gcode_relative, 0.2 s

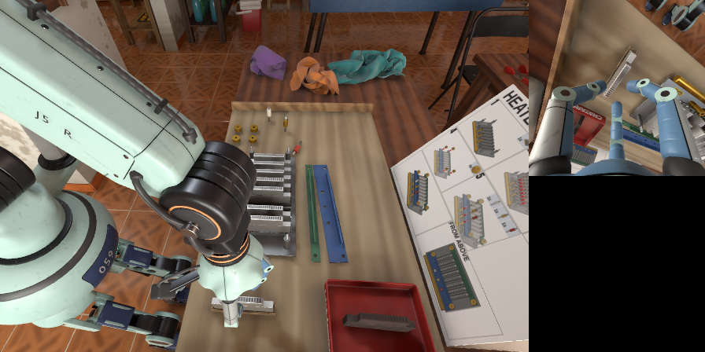R 425 -125 115, 1 -8 -100, -3 100 -8, 34, tips 0 -26 146, 22 12 147, -21 12 147. Base. Camera 488 -250 566, -6 63 -77, 100 5 -3

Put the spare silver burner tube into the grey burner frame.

G91 G1 X0.2 Y0.9 Z-13.2 A0.0 B0.0 C-2.0 S34.2
